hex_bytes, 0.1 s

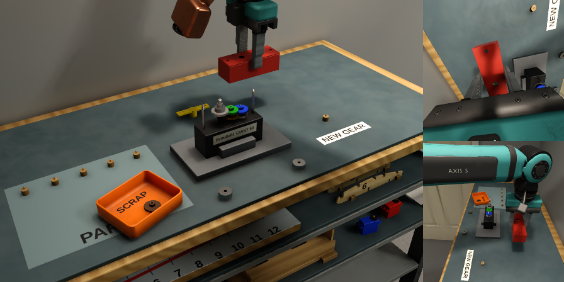R 67 394 878, -1 100 0, 49 0 -87, 43. Camera 520, -1 56 83, 100 2 0

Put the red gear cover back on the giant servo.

6FE8727CB800800800B07
